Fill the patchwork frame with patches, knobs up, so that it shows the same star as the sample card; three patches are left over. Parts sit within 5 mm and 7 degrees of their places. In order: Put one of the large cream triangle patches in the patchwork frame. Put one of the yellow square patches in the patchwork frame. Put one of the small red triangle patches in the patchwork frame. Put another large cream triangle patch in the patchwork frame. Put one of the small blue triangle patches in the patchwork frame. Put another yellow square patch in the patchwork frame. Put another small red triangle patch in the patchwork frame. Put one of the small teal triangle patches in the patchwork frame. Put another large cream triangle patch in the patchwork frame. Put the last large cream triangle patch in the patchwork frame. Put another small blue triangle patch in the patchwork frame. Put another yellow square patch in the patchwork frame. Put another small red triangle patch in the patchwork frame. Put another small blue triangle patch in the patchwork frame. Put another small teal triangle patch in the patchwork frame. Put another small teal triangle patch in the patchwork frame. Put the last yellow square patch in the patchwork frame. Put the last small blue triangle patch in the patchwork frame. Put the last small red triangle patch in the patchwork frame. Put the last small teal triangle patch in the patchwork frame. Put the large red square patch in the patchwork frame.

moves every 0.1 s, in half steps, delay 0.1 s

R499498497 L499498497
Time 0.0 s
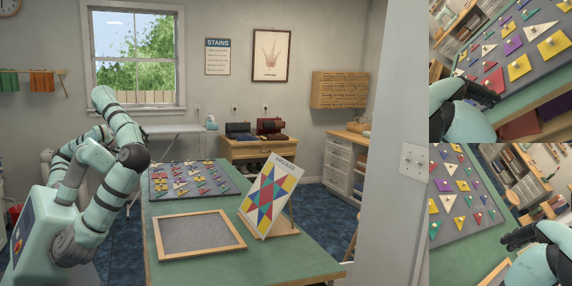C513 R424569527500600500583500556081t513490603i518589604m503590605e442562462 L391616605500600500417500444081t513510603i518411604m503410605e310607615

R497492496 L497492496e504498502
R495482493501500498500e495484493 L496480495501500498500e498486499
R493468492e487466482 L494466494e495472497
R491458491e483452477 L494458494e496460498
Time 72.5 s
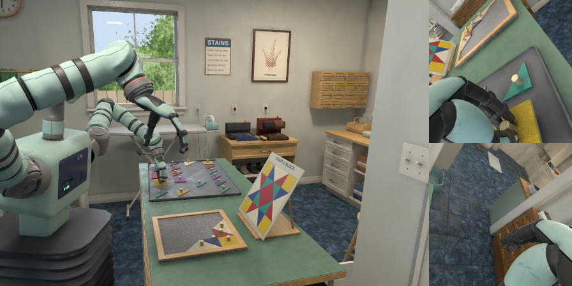C513 R472541414500600500591500458081t513490603i518589604m503590605e392524386 L437626594500600500442499582006t513470604i520451606m506451605e365546628

L496476499
hold
L500498500
hold
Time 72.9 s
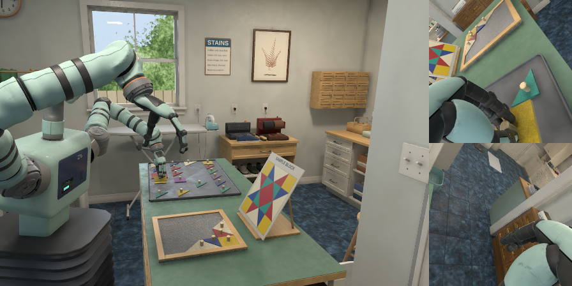C513 R472541414500600500591500458081t513490603i518589604m503590605e392524386 L436622594500600500442499582006t513470604i520452606m506451605e362544627

hold
hold
L497498495
hold
hold
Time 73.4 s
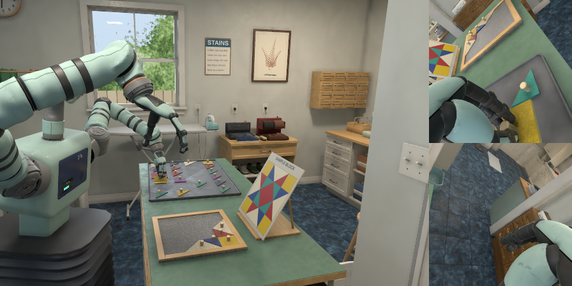C513 R472541414500600500591500459081t513490603i518589604m503590605e392524386 L436622593500600500442499582006t513470604i520452606m506451605e362544627

hold
L515490492
L535482481
L560480463498498499500
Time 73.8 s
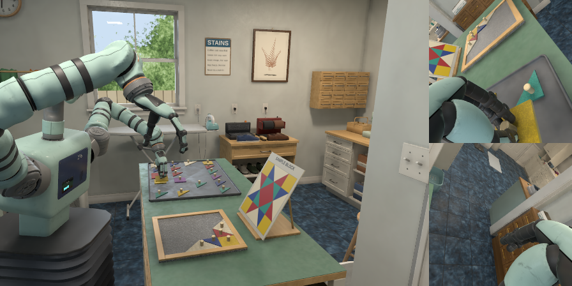C513 R472541414500600500591500458081t513490603i518589604m503590605e392524386 L439621592500600500442499582006t513470604i520452606m506451605e363545627

L585480449
L596486438499498498500
L597494430
L593496422
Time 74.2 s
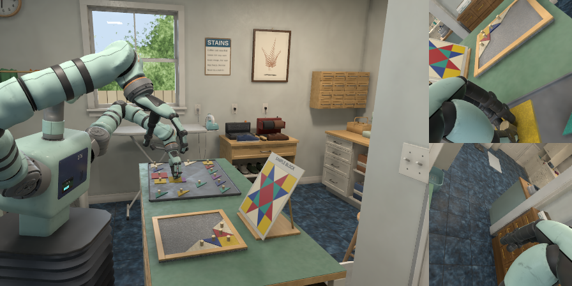C513 R473541414500600500591500458081t513490603i518589604m503590605e392524386 L455618582499600499441500581006t513470604i520452606m506451605e381549629

L588494417499498496500e612530480
L582494409497498495500
L575496403
L564496398
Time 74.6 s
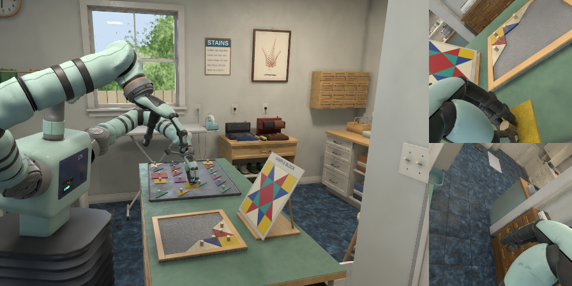C513 R472541414500600500591500459081t513490603i518589604m503590605e392524386 L478618561500600498441502581006t513470604i520452606m506451605e406555625

L556496391499498496500
L543496385497498495500
L529496382
L515496380499498498500e571498425
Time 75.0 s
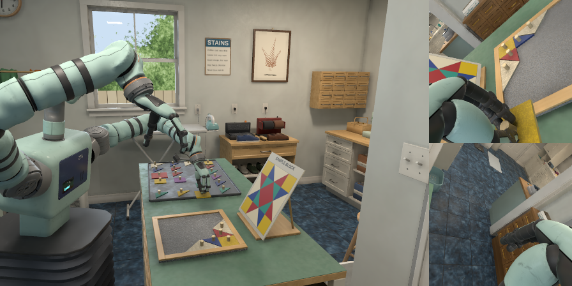C513 R473541414500600500591500458081t513490603i518589604m503590605e392524386 L488618540501600497440503580006t513470604i520452606m506451605e426559613

L501496378497498497500e561492424
L487496378497498495500e556498420
L476498379e551502417
L467496381499498498500e542498416
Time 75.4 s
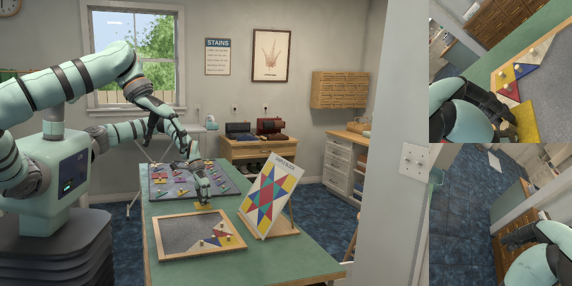C513 R472541414500600500591500458081t513490603i518589604m503590605e392524386 L489618510502600496439504579006t513470604i520452606m506451605e440559596

L458496384e537500415
L450498388e531500413
L445502393497500497500e525502411
L443514401497498497500e520514414
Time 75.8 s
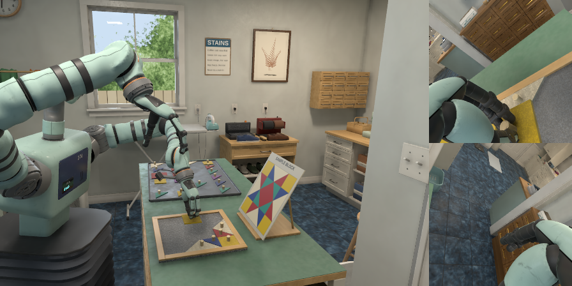C513 R472541414500600500591500458081t513490603i518589604m503590605e392524386 L480618484503600496438505579006t513470604i520452606m506451605e448558577

L444528411e515526417
L457530438
L472524465
L487512488
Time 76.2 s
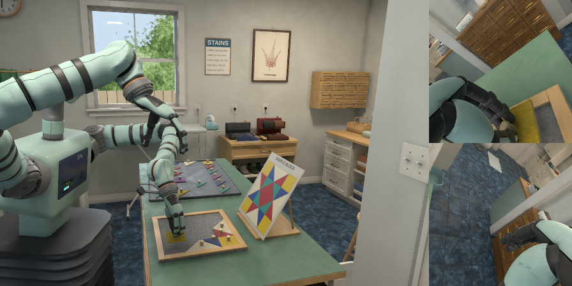C513 R472541413500600501591500458081t513490603i518589604m503590605e392524386 L470624467504600495438506578006t513470604i520452606m506451605e452561560

hold
L497498503498500499500
hold
L499496502
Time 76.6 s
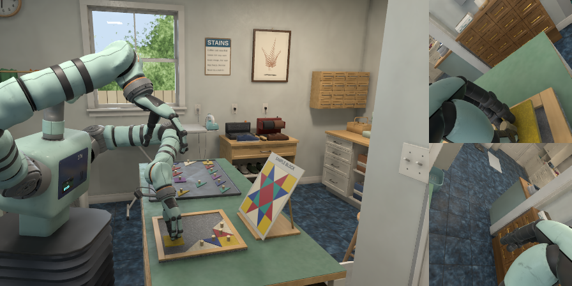C513 R472541414500600500591500459081t513490603i518589604m503590605e392524386 L469626466504600494438507578006t513470604i520452606m506451605e452563558

L499500502
L499514502501500498500
L499530502504500495500
L499530502
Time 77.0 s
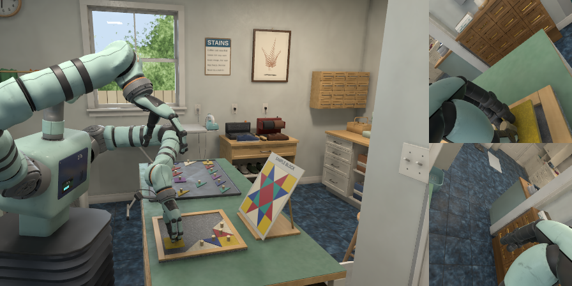C513 R472541414500600500591500458081t513490603i518589604m503590605e392524386 L469628466505600495438507578006t513470604i520452606m506451605e452565558

L499522502
L498510499
L495502495501498498500
L493500494
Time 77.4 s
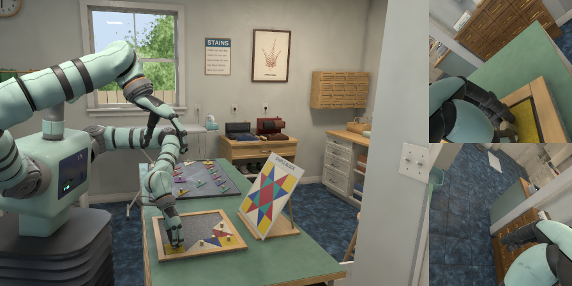C513 R472541414500600500591500459081t513490603i518589604m503590605e392524386 L469633465506600496438507578006t513470604i520452606m506451605e452568557

L495500495500500500500
hold
hold
hold
L498500499t501499500
